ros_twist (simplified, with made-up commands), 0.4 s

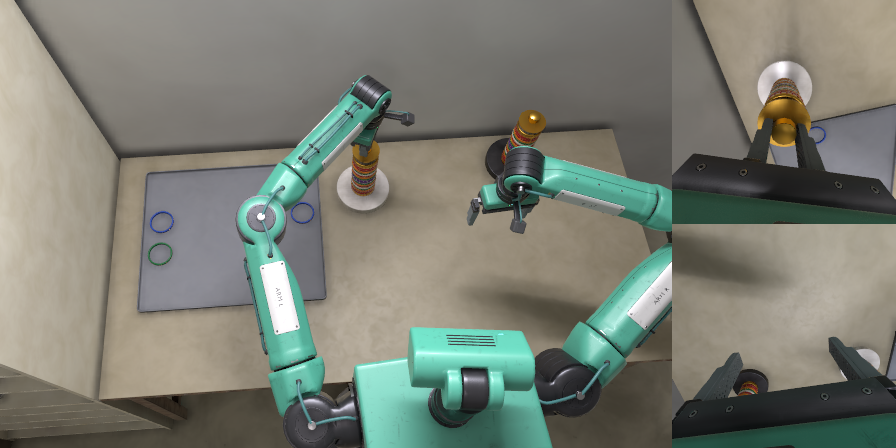R 451 -219 1071, 0 0 -100, 0 100 0, 110. L 717 31 1003, 1 0 -100, -88 48 -1, 29. Base. Camera -56 220 2281, 41 -6 -91, -15 -99 0

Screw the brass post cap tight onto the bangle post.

right_twist: {linear: {x: 0.000, y: 0.000, z: 0.000}, angular: {x: 0.00, y: 0.00, z: 0.00}}
right_gripper: {position: 0.110}
left_twist: {linear: {x: 0.000, y: 0.000, z: 0.000}, angular: {x: 0.02, y: 0.00, z: -2.07}}
left_gripper: {position: 0.023}
cmd_vel: {linear: {x: 0.000, y: 0.000}, angular: {z: 0.000}}
